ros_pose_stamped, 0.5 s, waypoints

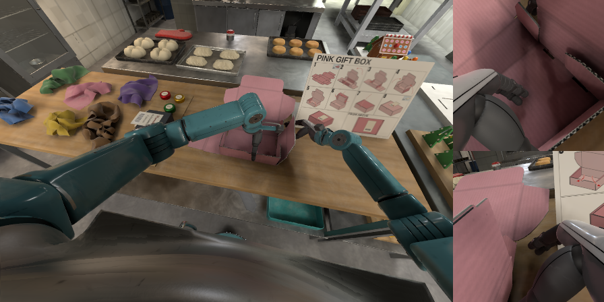R 600 -160 33, 6 76 -65, 99 -15 -8, 96, tips 15 -12 122, 21 104 125, 4 106 126. L 476 -33 39, -40 -10 -91, -92 8 39, 96, tips 16 8 123, 21 -106 124, 4 -102 125. Base. Camera 119 14 542, 55 11 -83, 19 -98 0
right_pose: {position: {x: 0.6001, y: -0.1602, z: 0.0331}, orientation: {x: -0.697, y: -0.580, z: -0.294, w: 0.302}}
right_gripper: {position: 0.0960}
right_thumb: {thumb_x: 0.0145, thumb_y: -0.0125, thumb_z: 0.1224}
right_index: {index_x: 0.0210, index_y: 0.1041, index_z: 0.1248}
right_middle: {middle_x: 0.0041, middle_y: 0.1058, middle_z: 0.1257}
left_pose: {position: {x: 0.4758, y: -0.0326, z: 0.0390}, orientation: {x: 0.670, y: -0.712, z: -0.103, w: 0.182}}
left_gripper: {position: 0.0960}
left_thumb: {thumb_x: 0.0158, thumb_y: 0.0082, thumb_z: 0.1229}
left_index: {index_x: 0.0211, index_y: -0.1058, index_z: 0.1240}
left_middle: {middle_x: 0.0042, middle_y: -0.1019, middle_z: 0.1245}
base: {forward: 0.0000, left: 0.0000, turn_left: 0.000}

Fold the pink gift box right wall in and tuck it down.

right_pose: {position: {x: 0.6103, y: -0.1604, z: 0.0269}, orientation: {x: -0.684, y: -0.592, z: -0.292, w: 0.309}}
right_thumb: {thumb_x: 0.0170, thumb_y: -0.0080, thumb_z: 0.1233}
right_index: {index_x: 0.0210, index_y: 0.1062, index_z: 0.1245}
right_middle: {middle_x: 0.0040, middle_y: 0.1060, middle_z: 0.1256}
left_pose: {position: {x: 0.4741, y: -0.0295, z: 0.0228}, orientation: {x: 0.665, y: -0.708, z: -0.122, w: 0.203}}
left_thumb: {thumb_x: 0.0153, thumb_y: 0.0079, thumb_z: 0.1238}
left_index: {index_x: 0.0208, index_y: -0.1060, index_z: 0.1234}
left_middle: {middle_x: 0.0052, middle_y: -0.1319, middle_z: 0.1175}
base: {forward: -0.0001, left: 0.0001, turn_left: 0.000}
